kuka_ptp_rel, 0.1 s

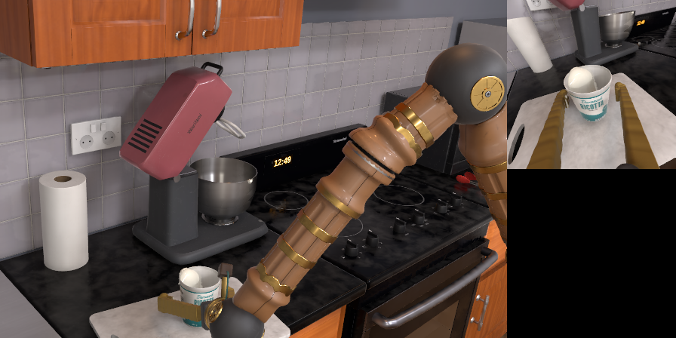R joints -57 29 118 98 -64 144, 672 483 48, 81 -38 -44, -42 -91 0, 125. Camera -184 1186 806, 66 -66 -36, -68 -73 8

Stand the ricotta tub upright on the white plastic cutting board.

PTP_REL {A1 -0.13, A2 -0.07, A3 0.00, A4 0.13, A5 -0.08, A6 -0.05}
